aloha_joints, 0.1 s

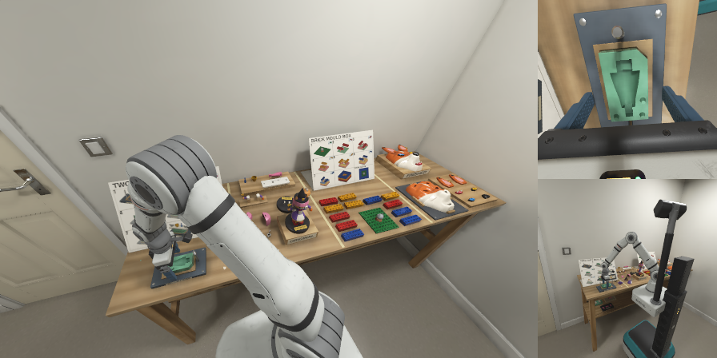R joints -41 35 110 0 35 -43, 437 329 41, -1 0 -100, -99 11 1, 97. Torso joints 492. Base. Camera 4 119 715, 72 -29 -63, -37 -93 0
[-0.716, 0.612, 1.927, 0.005, 0.608, -0.747, 0.88, 0.492, 0.000, 0.000, 0.000]

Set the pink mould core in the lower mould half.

[-0.699, 0.540, 1.967, 0.012, 0.632, -0.735, 0.88, 0.492, 0.000, 0.000, 0.000]
